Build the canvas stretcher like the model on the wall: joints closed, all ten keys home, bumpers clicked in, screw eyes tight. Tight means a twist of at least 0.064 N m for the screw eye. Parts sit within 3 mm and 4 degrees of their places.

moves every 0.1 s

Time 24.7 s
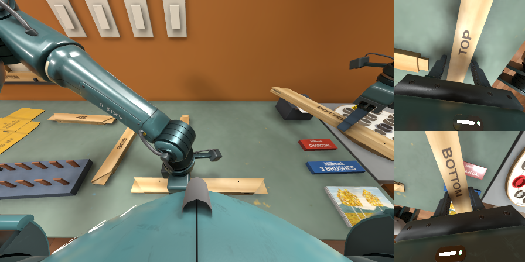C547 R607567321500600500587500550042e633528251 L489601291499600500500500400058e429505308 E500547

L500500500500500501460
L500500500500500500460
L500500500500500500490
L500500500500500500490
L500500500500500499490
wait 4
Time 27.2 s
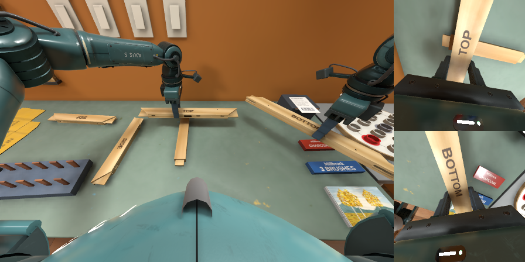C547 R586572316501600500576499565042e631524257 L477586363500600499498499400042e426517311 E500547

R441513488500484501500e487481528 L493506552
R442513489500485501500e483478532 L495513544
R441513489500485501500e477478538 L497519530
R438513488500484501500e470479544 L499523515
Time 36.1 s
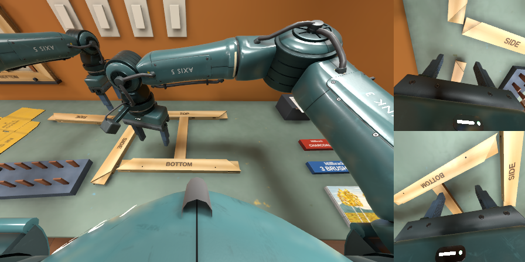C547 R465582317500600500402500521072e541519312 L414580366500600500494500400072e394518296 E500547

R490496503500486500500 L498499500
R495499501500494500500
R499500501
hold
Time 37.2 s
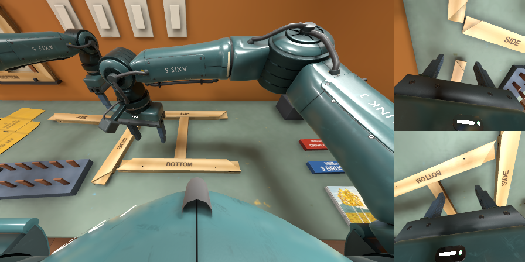C547 R463581318500600500401500512072e538519311 L414579366500600500494500400072e393518295 E500547

B500516500
B500522499
B500528499
B500532499
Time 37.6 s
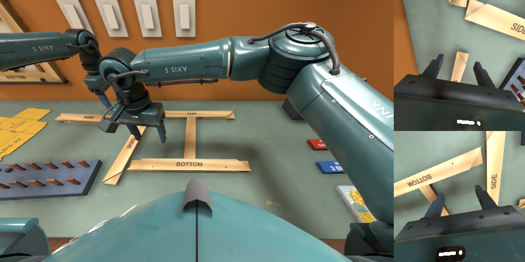C547 R463581318500600500401500512072e538519311 L414579366500600500494500400072e393518295 E500547

B500534499
B500535499
B500536499
B500535499
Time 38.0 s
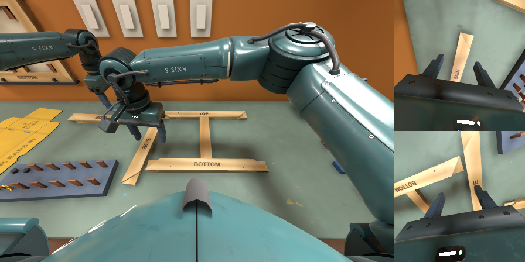C547 R463581318500600500401500512072e540519311 L414579367500600500494500400072e395518295 E500547

B500532499
B500528499
B500523500
B500518500
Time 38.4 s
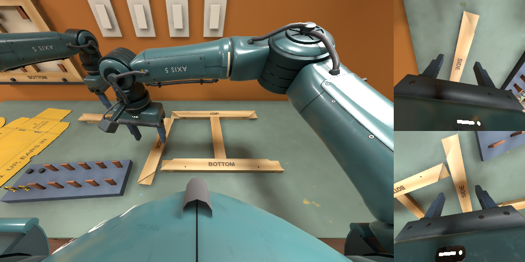C547 R463581318500600500401500512072e539519311 L414580367500600500494500400072e395518295 E500547

B500511500
hold
hold
hold
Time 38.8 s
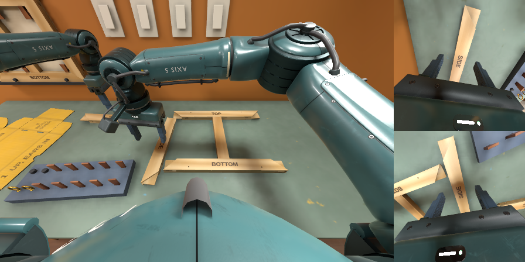C547 R463581318500600500401500512072e538519311 L414579367500600500494500400072e393518295 E500547

hold
hold
hold
R500505500 L500505500
R500510500 L500510500
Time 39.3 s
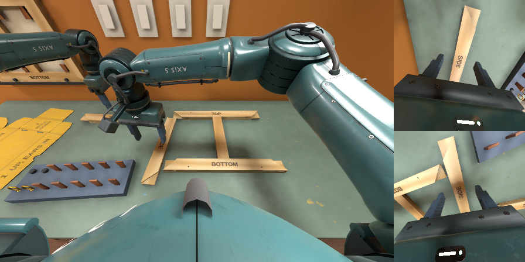C547 R463581318500600500401500512072e538520311 L414580367500600500494500400072e393518296 E500547

R500513500 L499513500
R500511500 L500512501
R500507500 L500507500
L500502500
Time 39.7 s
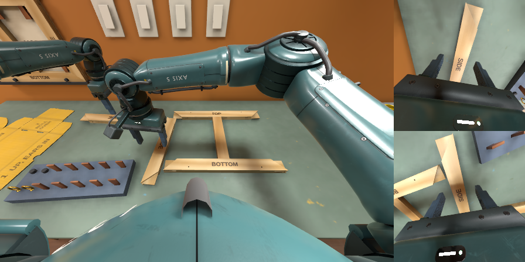C547 R463586318500600500401500512072e538522312 L414585367500600500494500400072e393520296 E500547

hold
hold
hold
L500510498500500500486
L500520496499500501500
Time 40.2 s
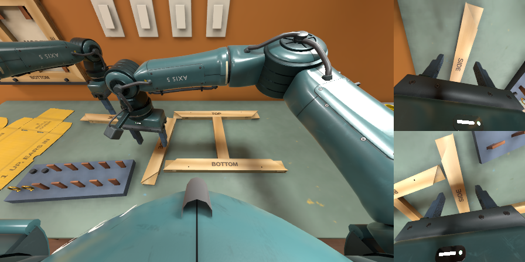C547 R463586318500600500401500512072e538522312 L414585367500600500494500400072e393520296 E500547

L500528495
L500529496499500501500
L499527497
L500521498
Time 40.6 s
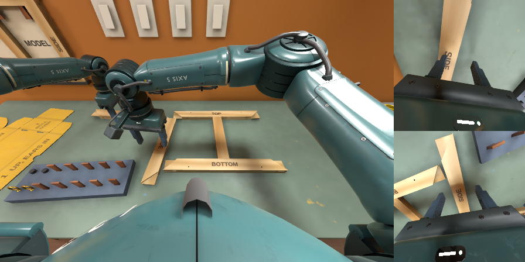C547 R463586318500600500401500512072e538522312 L414597365498600499494499400058e393525297 E500547

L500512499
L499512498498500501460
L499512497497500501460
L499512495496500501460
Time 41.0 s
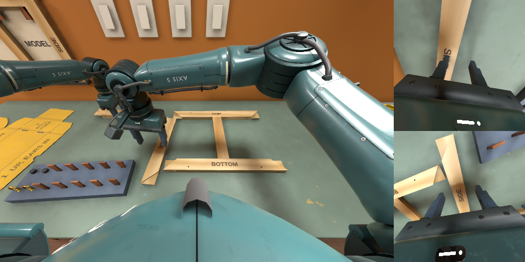C547 R463586318500600500401500512072e538522312 L414597366498600502494502400043e392525297 E500547

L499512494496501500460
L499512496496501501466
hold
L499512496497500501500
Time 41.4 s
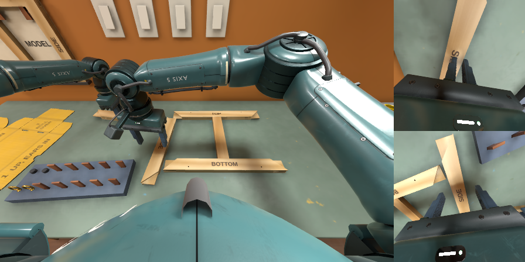C547 R463586318500600500401500512072e538522312 L414597366498600501494501400007e392525297 E500547

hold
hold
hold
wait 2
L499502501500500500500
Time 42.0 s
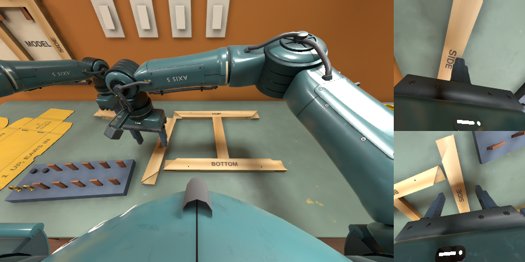C547 R463586318500600500401500512072e538522312 L414597365499600500494500400000e392525297 E500547

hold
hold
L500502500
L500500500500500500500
